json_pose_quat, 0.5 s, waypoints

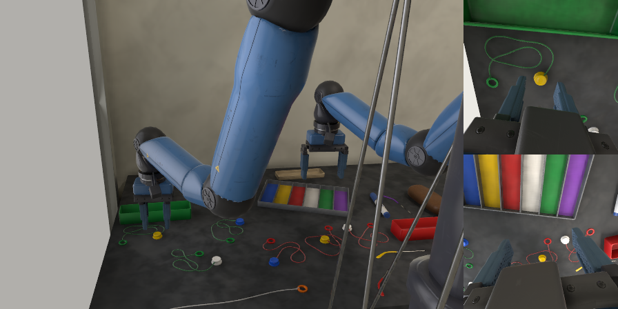R 551 9 132, 0 0 -100, 0 -100 0, 94. L 455 466 42, 0 0 -100, 0 -100 0, 46. Base. Camera -483 322 582, 93 -5 -35, -6 -100 0
{"right": {"position": [0.551, 0.009, 0.132], "rotation": [0.000, 1.000, 0.000, 0.000], "gripper": 0.094}, "left": {"position": [0.455, 0.466, 0.042], "rotation": [0.001, 1.000, 0.000, 0.000], "gripper": 0.046}, "base": [0.000, 0.000, 0.000]}

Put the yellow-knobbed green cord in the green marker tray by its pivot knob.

{"right": {"position": [0.550, 0.009, 0.132]}, "left": {"position": [0.455, 0.465, 0.014], "rotation": [0.000, 1.000, 0.000, 0.001]}}
